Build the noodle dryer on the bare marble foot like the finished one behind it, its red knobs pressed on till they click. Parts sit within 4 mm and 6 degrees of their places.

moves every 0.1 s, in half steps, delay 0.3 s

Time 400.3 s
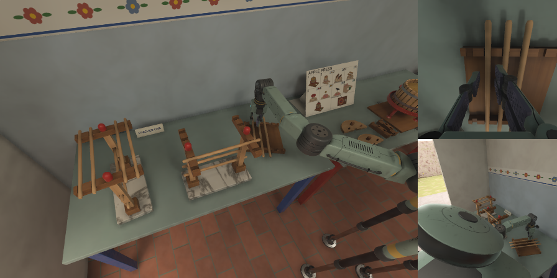C550 R564700447500600500600500493027e593637361

R500512500
R500504500
hold
R500500500502500499473
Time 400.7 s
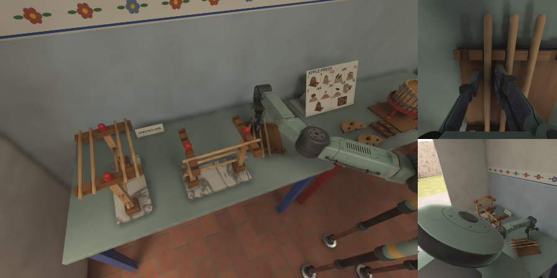C550 R564706447500600500600500493027e593640361

hold
hold
hold
hold
hold
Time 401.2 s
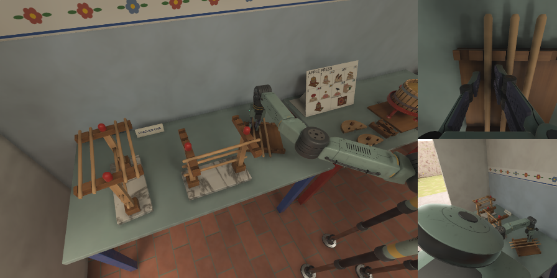C550 R564706447500600501600500493019e593640361

hold
hold
R500496500
R500478500
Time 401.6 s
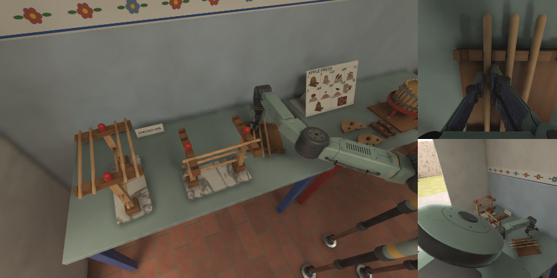C550 R564706447500600501600500493011e593640361

R500456500
R500442500
R500444500
R500464500
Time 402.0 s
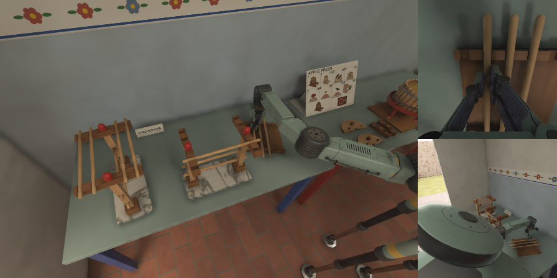C550 R564703447500600501600500493010e593637361

hold
hold
hold
hold
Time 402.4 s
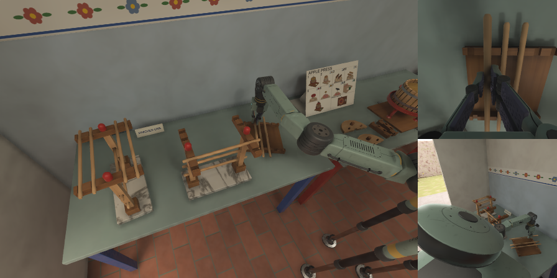C550 R564693447500600501600500493010e593633361

R502464483
R505428466
R505406454
R506404452
R504402451497500499500
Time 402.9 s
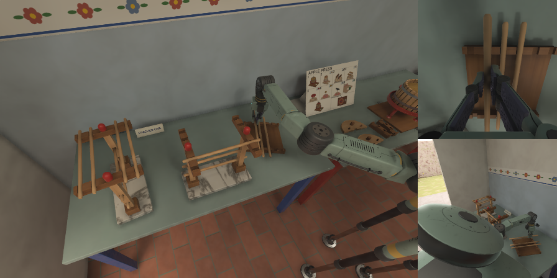C550 R564688445500600501600500493010e592629357

R502402447
R498404445
R494406442
R491410439
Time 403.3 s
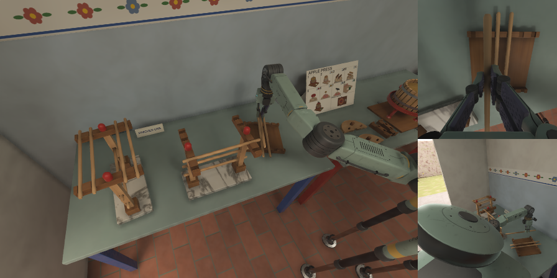C550 R565667434500600501600500493010e591619347

R487412437
R484412434
R480416431500502500500
R474422428499508503500
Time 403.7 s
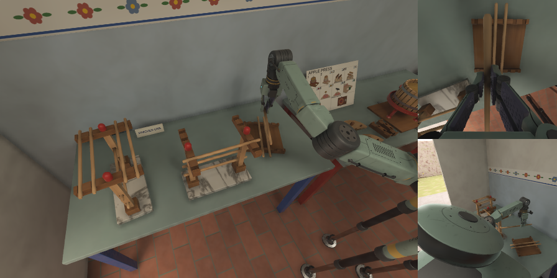C550 R564650423500600501600500493010e592611340

R471426427499516503500
R466428425501526506500
R459432422500534509500
R451440419502542512500
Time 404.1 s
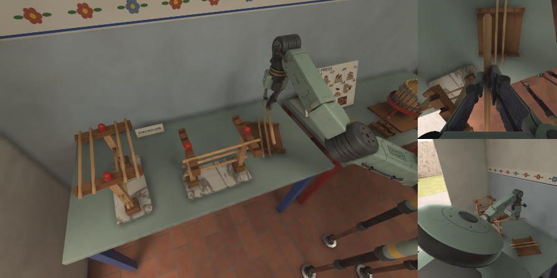C550 R559631408499600501600501491010e595603331

R445448420505548513500
R438462424505552513500
R436476434505554513500
R434494447506556512500
